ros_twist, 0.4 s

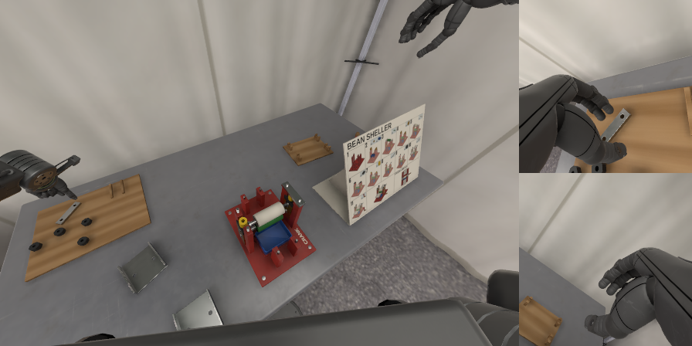R 531 -360 1227, 28 10 -96, 90 33 29, 35, tips 12 15 104, 18 63 105, 3 63 105, -11 64 102, -23 65 92. L 500 577 853, 0 0 -100, -46 -89 0, 37, tips 12 -15 105, 20 -64 106, 5 -64 105, -8 -34 56, -18 -32 50. Base. Camera 130 -7 1335, 64 -6 -77, -9 -100 0

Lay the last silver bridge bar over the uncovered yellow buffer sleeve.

right_twist: {linear: {x: 0.000, y: 0.001, z: 0.000}, angular: {x: 0.00, y: 0.00, z: 0.00}}
right_gripper: {position: 0.035}
right_thumb: {thumb_x: 0.000, thumb_y: 0.000, thumb_z: 0.000}
right_index: {index_x: 0.000, index_y: 0.000, index_z: 0.000}
right_middle: {middle_x: 0.000, middle_y: 0.000, middle_z: 0.000}
right_ring: {ring_x: 0.000, ring_y: 0.000, ring_z: 0.000}
right_little: {little_x: 0.000, little_y: 0.000, little_z: 0.000}
left_twist: {linear: {x: -0.017, y: 0.118, z: -0.040}, angular: {x: 0.00, y: 0.00, z: 0.36}}
left_gripper: {position: 0.037}
left_thumb: {thumb_x: 0.000, thumb_y: 0.000, thumb_z: 0.000}
left_index: {index_x: 0.000, index_y: 0.000, index_z: 0.000}
left_middle: {middle_x: 0.000, middle_y: 0.000, middle_z: 0.000}
left_ring: {ring_x: 0.000, ring_y: 0.000, ring_z: 0.000}
left_little: {little_x: 0.000, little_y: 0.000, little_z: 0.000}
cmd_vel: {linear: {x: 0.000, y: 0.000}, angular: {z: 0.000}}
